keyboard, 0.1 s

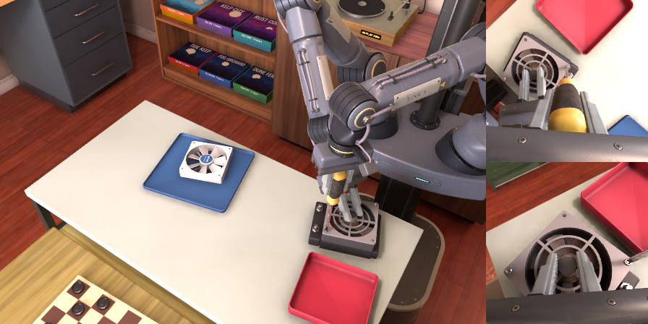R 270 880 682, 32 77 -55, -87 0 -50, 24. L 200 737 644, 0 100 0, -97 0 -25, 31. Base. Camera 963, 0 72 70, 100 0 0

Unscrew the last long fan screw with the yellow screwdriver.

R> x14 L> e11 x14
